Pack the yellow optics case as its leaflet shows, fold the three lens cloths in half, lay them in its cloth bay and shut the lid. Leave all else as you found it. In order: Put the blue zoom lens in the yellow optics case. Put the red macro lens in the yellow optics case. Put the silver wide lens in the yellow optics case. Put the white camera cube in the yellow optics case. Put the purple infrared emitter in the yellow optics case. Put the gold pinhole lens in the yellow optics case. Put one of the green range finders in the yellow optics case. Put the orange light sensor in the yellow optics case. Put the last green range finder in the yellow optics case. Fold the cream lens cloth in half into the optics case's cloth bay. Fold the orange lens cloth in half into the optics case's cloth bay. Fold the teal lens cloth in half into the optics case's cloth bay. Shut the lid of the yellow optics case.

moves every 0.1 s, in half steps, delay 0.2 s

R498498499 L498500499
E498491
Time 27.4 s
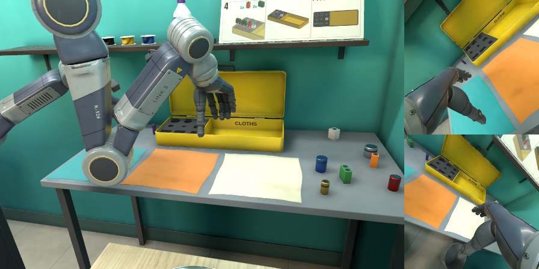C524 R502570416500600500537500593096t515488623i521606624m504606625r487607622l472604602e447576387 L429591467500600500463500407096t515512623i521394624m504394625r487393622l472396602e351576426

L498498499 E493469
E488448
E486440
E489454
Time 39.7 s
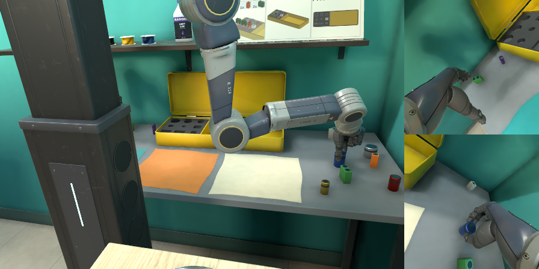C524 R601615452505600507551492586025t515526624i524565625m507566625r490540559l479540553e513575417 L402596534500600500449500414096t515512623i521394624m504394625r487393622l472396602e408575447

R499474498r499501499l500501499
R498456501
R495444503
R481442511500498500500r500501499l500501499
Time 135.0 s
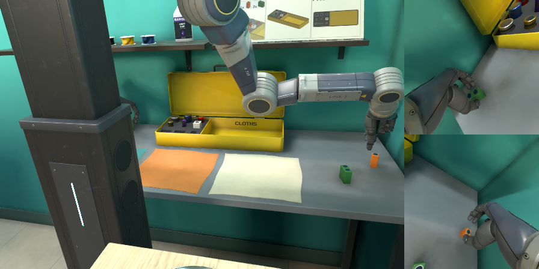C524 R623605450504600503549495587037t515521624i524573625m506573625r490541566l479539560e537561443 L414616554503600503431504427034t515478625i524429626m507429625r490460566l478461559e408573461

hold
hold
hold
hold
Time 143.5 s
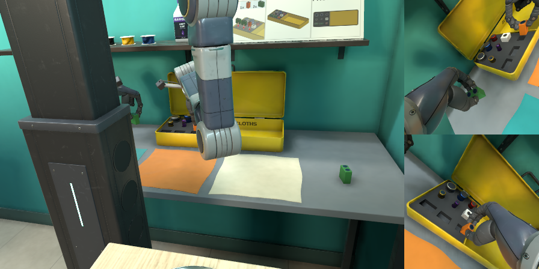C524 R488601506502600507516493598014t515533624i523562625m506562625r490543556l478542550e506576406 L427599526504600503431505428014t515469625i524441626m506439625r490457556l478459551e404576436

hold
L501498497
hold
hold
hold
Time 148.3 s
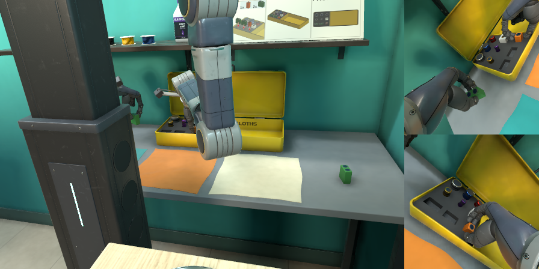C524 R486608507502600507516493598025t514526624i524567625m506567625r490541560l478540555e507576405 L428598525504600503431505428014t515469625i524441626m506439625r490457556l478459551e404576436

Rr500500502
R499488498l500500502
R501476497m500501501r500499502l500500502
R507464492500502500500
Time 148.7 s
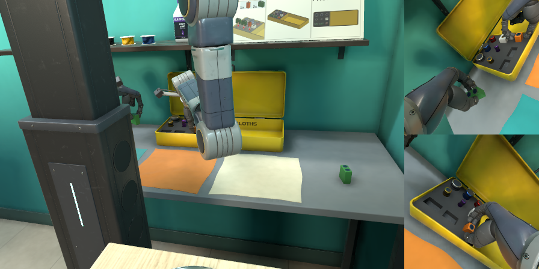C524 R486608507502600507516493598026t514526624i523567625m506567625r490541565l479540557e507576405 L428599525504600503431505428014t515469625i524441626m506439625r490457556l478459551e404576436

R517460486500506500500t501498500i500501500m500502500
R540470466500514500500
R564484446498520501500t500498500i500502501m500502500l500499501
R575492437498524501500
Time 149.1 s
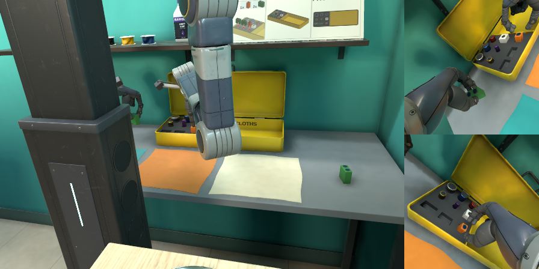C524 R489600505502600507519493598028t515525624i523568625m507568625r490540566l478540559e507576406 L428599525504600503431505428014t515469625i524441626m506439625r490457556l478459551e404576436

R578494438500526500500t500499500i500502500
R579498440500528500500t500499500m500501500l501500500
R581500443498530501500t500499500
R583502444498532501500t500499500
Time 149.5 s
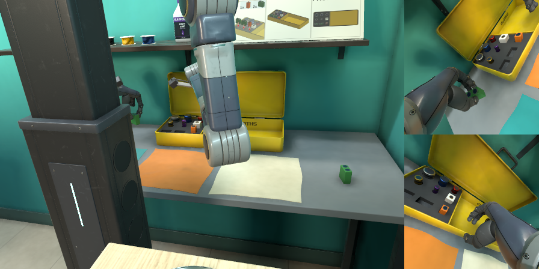C524 R506599492502600506538493592031t515524624i523570625m507570625r490540566l478539560e510573393 L428598525504600503431505428014t515469625i524441626m506439625r490457556l478459551e404576435

R582502445500534500500t500499500m500501500 Lt504481494
R582502445499534498500
R582502445497534499500t500499500i500501500e492484465
R582502445498534501500
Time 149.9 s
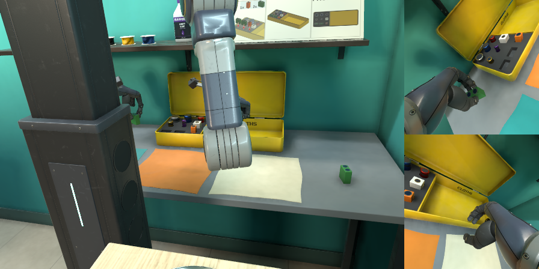C524 R524599480503600505560494580033t515523624i524571625m507571625r490540566l479539559e510569380 L428598525504600503431505428014t515469625i524441626m506439625r490457556l478459551e404576436

R583504447500534500500
R582502445500534500500
R582502445499534498500t500499500m500501500
R582502445499534498500
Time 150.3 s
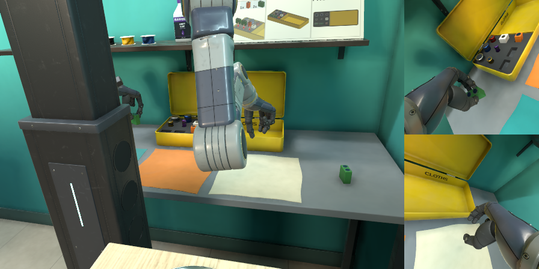C524 R543600468503600504578495562034t515522624i524572625m507571625r490540566l479539559e507566374 L428599525504600503431505428014t515469625i524441626m506439625r490457556l478459551e404576436

R582502445500534500500i500501500
R582502445500534500500e486510519
R582502445498534501500t500499500e491516528
R582502445498534501500
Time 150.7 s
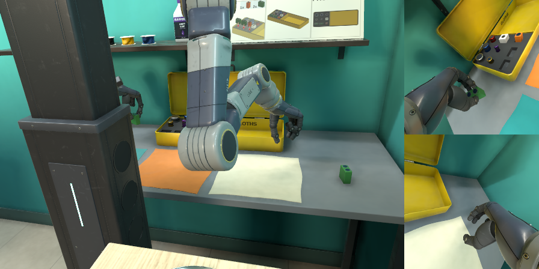C524 R561601456504600503592496539036t515522624i524572625m507572625r490540566l479539559e501566374 L428598525504600503431505428014t515469625i524441626m506439625r490457556l478459551e404576436

R582502445499534498500
R582508445499534498500
R580512446499532498500
R569516452499526498500
